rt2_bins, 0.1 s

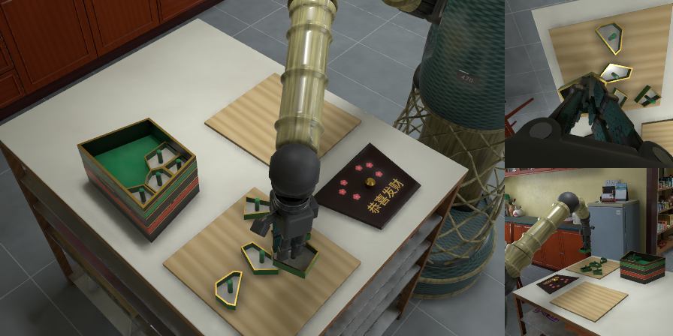R 931 -84 164, 0 0 -100, -55 -84 0, 11. Base. Camera 1444 212 1049, -54 -40 -74, -60 80 0

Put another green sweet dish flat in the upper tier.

0 126 111 136 128 128 143 255 128 128 128
